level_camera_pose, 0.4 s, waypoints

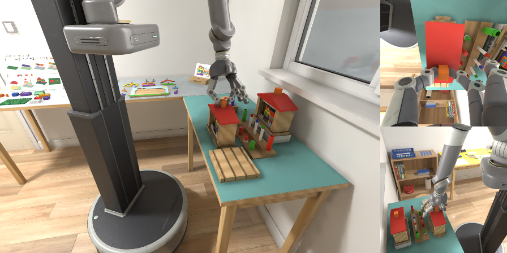R 148 314 740, 8 97 -21, 98 -4 18, 17, tips 0 -22 174, 30 95 176, 0 18 177, -30 94 176. Base. Camera 500, 0 52 86, 100 0 0
R537578435508597479598496518017t500500500i500500500m500500500r500500500 B500500500

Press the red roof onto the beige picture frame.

R537578435508598480598495518002t500528487m500456474r500501499
